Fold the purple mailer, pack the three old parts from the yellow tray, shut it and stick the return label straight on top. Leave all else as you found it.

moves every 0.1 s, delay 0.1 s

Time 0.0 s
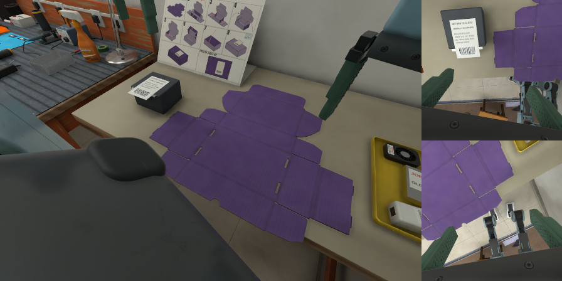C549 R548540287500600501569500428110e588502223 L461532361499600500569501428110e400492317 E547549

hold
R500498500 L500498500
R500492500e502505505 L500492500e498499503
R500485499e503504507 L500485499e497494505
R500480500e501498507 L499480500e497488504
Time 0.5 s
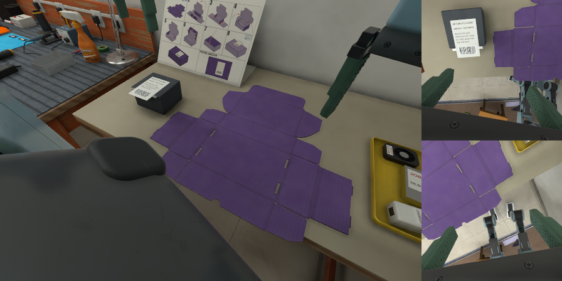C549 R548540287500600501569500428110e589505224 L462531361500600500569500428110e400494318 E547549

R500475500500500499500e498493506 L499475500e499483502
R499474500e497490505 L500473500500500499500e500481501
R500475499e497488503 L500475500e500480500
R500478500e498487502 L500478499e500481500
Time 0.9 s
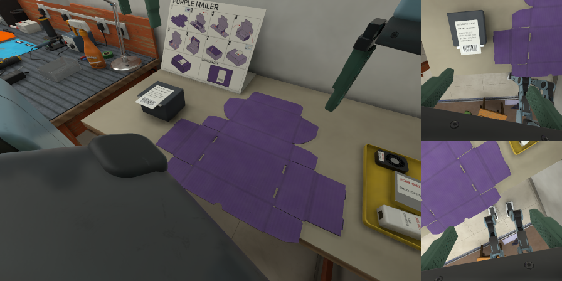C549 R549538289501600501569500428110e590511229 L463530363500600500569500428110e402496321 E547549

R500479500e498486501 L500479499e500481500
R500481500e498486501 L500481500e499481500
R500479500e498485501 L500480500501500500500e499480500
R500478500e497485501 L500478500e499479500
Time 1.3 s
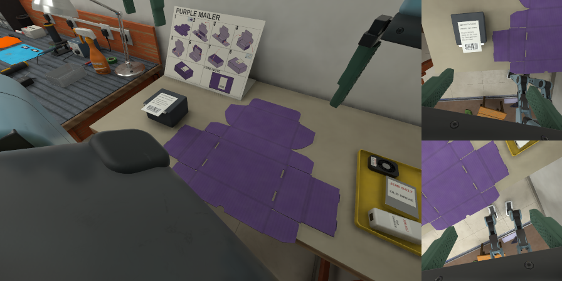C549 R552538290501600501569500428110e591514231 L465530364500600500569500428110e404497323 E547549

R500479500501500500500e497485500 L499479500e500478500
R500480500e497486500 L500480500e500478499
R500481500500500500500e495487501 L500480500e501478500
R500484500e495489501 L501484501e500479501
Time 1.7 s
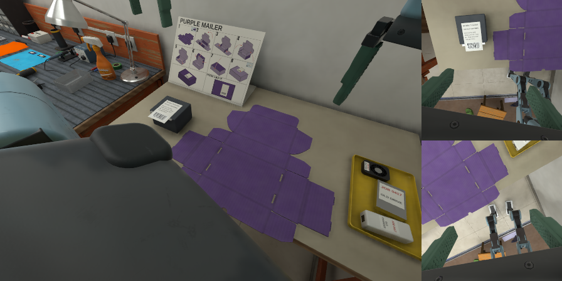C549 R554539293501600502569501428110e592518234 L468531367500600501569501428110e406498325 E547549

R501492501499500500500e497492500 L501491501499500501500e500482502
R501499501499500501500 L501499501
R501502501
hold
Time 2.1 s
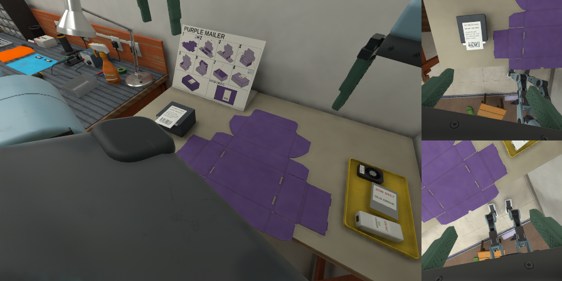C549 R557544296500600500569500428110e594522237 L471536370499600500569501428110e409498328 E547549

hold
hold
L500499500
B500504504
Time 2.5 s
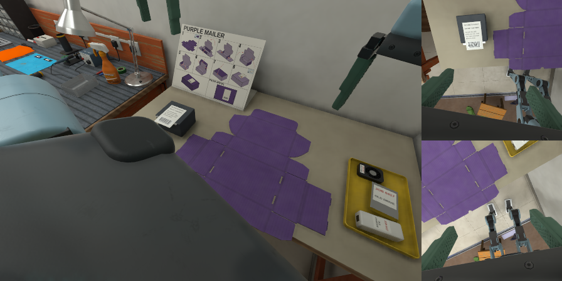C549 R557544296500600500569500428110e594523237 L471535370499600500569501428110e409499328 E547549

R500500500 B499510511
B498516519
B497522525
B497528531
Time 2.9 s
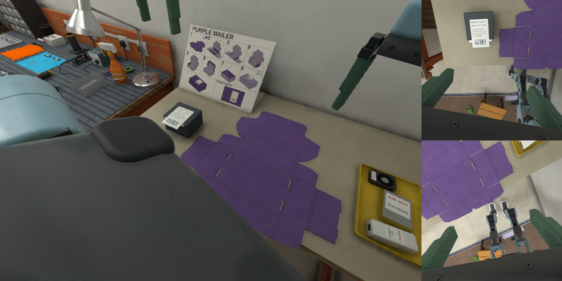C549 R557544296500600501569500428110e595523235 L471535370499600500569501428110e411498328 E547549

B496532535
B496533538
B496534538
B496533538
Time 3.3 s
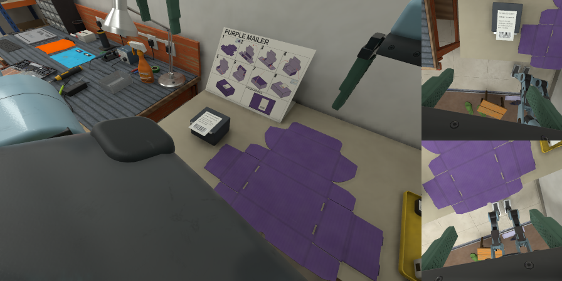C549 R557544296500600500569500428110e595523233 L471535370499600500569501428110e412499328 E547549

B496531536
B496528532
B497524526
B498518520
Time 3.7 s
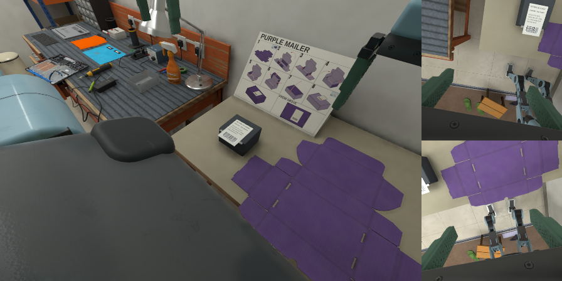C549 R557544296500600500569500428110e595523234 L471535370500600500569500428110e411499328 E547549

B499511513
hold
hold
hold
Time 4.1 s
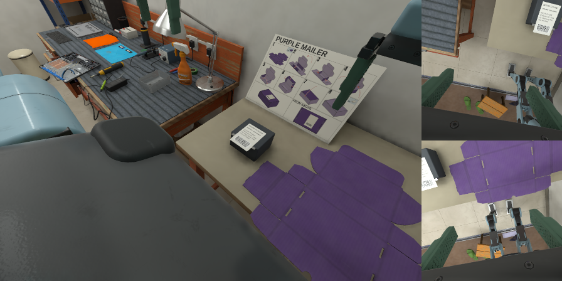C549 R557544296500600500569500427110e594523236 L471535370500600500569500428110e409499328 E547549

hold
hold
hold
hold
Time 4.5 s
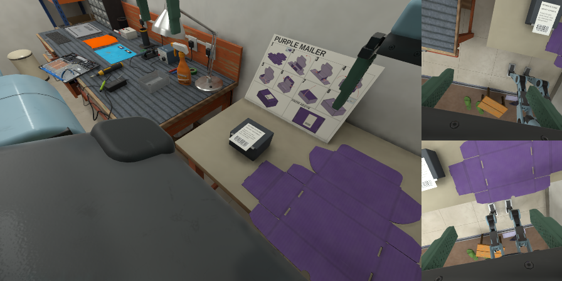C549 R557544296500600501569500428110e594523236 L471535370499600500569501428110e409499328 E547549

hold
E498500
E482499
E453498
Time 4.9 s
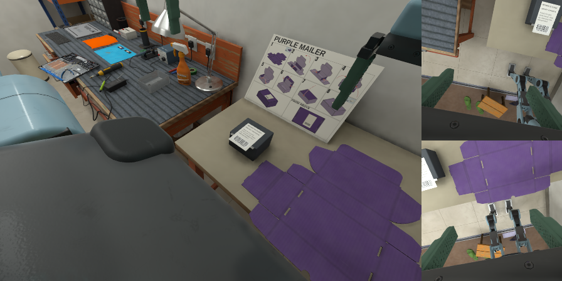C549 R557544296500600501569500428110e594523237 L470535370499600500569501428110e408499328 E546549

E418497
E390496
E375496
E376496
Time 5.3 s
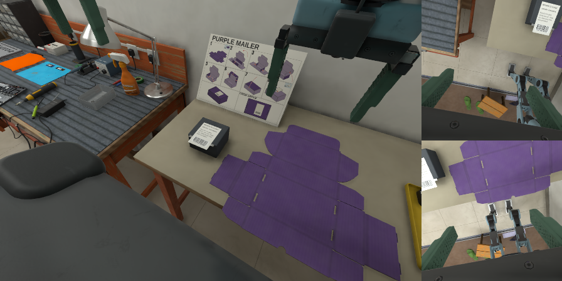C548 R532544311500600501590500456110e587523268 L425535351499600500590501456110e382499291 E526548

E395496
E428497
hold
hold
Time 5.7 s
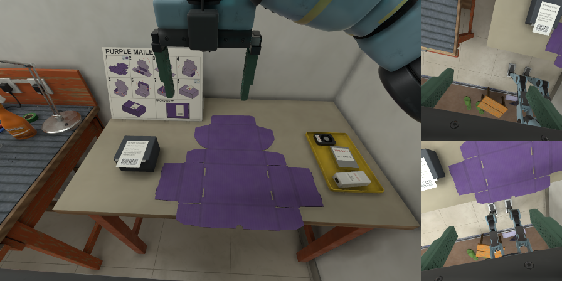C547 R496544317500600501600500497110e564523301 L383536309499600500600501497110e368499236 E502547

hold
hold
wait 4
L497502499500499500500
L493506497500497500500
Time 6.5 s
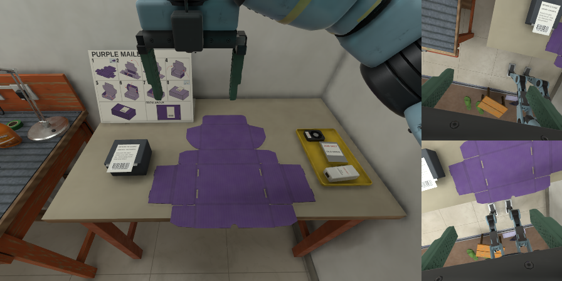C547 R493544317500600500600500500110e562523303 L380536305499600500600501501110e368499231 E500547

L489509494499495500500
L486513492499494499500
L484518491499493499500
L482522490498491499500
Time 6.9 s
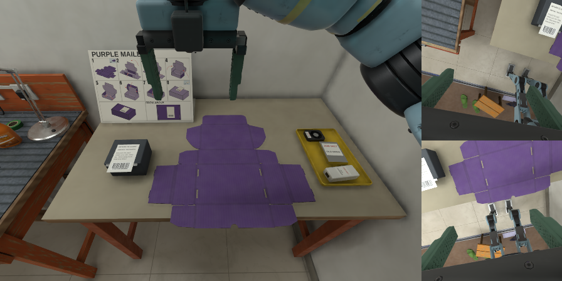C547 R493544317500600500600500500110e562523303 L375540302500600499600500508110e366503229 E500547

L481526489497490499500
L482531488497490498500
L485537488497490498500
L488541490496490498500
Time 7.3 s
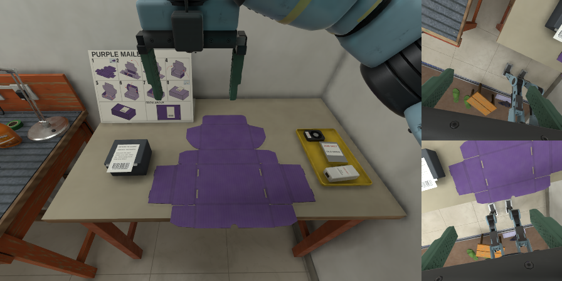C547 R493544317500600500600500500110e562523303 L367553298503600495597498523110e360513226 E500547

L493545492495490498500e490533498
L499547494495491498500e491536502
L506549497495493499500e492541505
L513549502495496499500e494544510
